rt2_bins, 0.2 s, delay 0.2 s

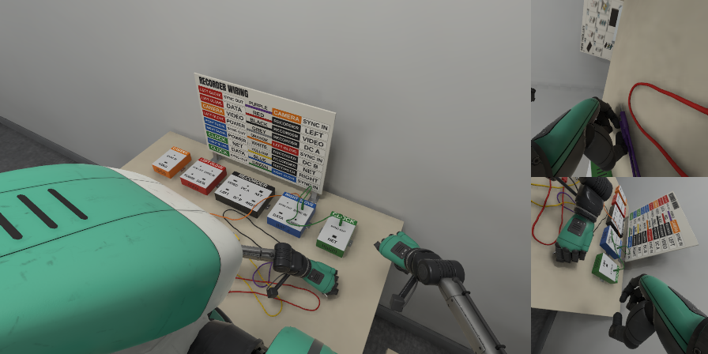R 506 -299 183, 43 -19 -89, 40 91 0, 10, tips 17 29 107, 18 65 108, 7 44 74, -10 40 66, -22 40 59. L 457 -149 1, 57 -8 -82, 16 99 1, 0, tips 17 -36 107, 18 -58 107, 6 -44 74, -10 -40 66, -21 -39 59. Base. Camera -27 -218 917, 61 36 -70, 50 -87 -1

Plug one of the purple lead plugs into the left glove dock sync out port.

0 128 128 128 128 128 128 228 128 128 128 128 128 128 128 128 128 128 128 128 128 128 128 118 130 130 128 128 128 255 128 128 128 128 128 128 128 128 128 128 128 128 128 128 128 128 128 128
